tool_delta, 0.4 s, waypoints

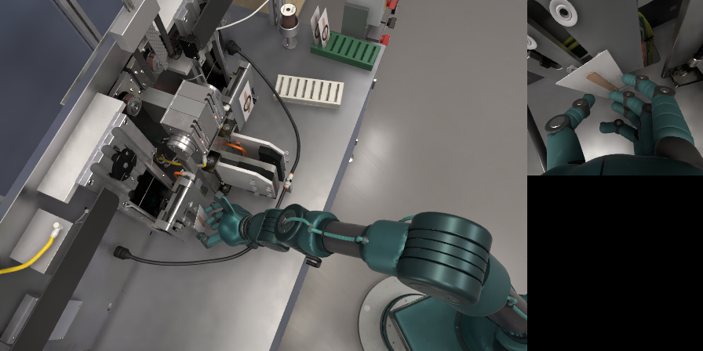R -231 980 227, -74 64 22, 52 33 79, 24, tips 0 -42 144, 35 18 147, 12 -1 140, -12 1 141, -35 -17 119. Camera 1035, -9 94 34, 100 10 0

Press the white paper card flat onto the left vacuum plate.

R503502502503498497499t500500500i500500500m500500500r500500500l500500500
